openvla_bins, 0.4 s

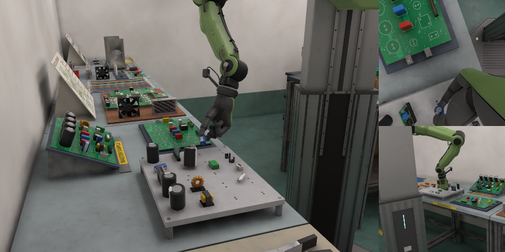R 42 30 1008, -57 68 -46, 29 69 67, 4, tips 15 33 124, 16 60 125, 7 45 63, -10 43 56. Base. Camera 414, -2 -94 -33

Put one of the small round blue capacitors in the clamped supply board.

116 119 153 169 99 151 0 128 128 128 128 128 128 128 128 128 128 128 128 128 128 128
